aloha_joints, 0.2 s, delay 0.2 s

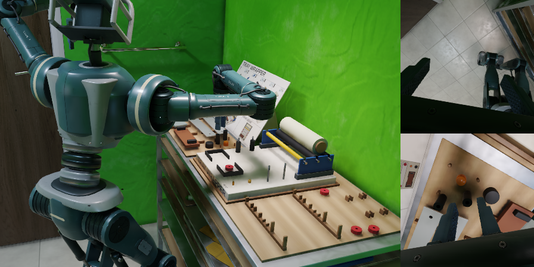R joints 89 53 -84 108 -89 96 145, 439 -230 90, 0 0 -100, -100 -1 0, 30. L joints 2 133 11 94 135 -97 10, 357 412 328, 0 0 -100, 0 -100 0, 110. Torso joints 355. Base. Camera -857 -905 640, 80 47 -37, 52 -86 3
[0.033, 2.328, 0.187, 1.644, 2.348, -1.688, 0.183, 1.00, 1.552, 0.920, -1.459, 1.884, -1.549, 1.670, 2.528, 0.28, 0.355, 0.000, 0.000, 0.000]

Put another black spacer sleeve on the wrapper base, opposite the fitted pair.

[0.034, 2.328, 0.187, 1.644, 2.349, -1.688, 0.183, 1.00, 1.545, 0.895, -1.463, 1.880, -1.557, 1.657, 2.547, 0.28, 0.355, 0.000, 0.000, 0.000]
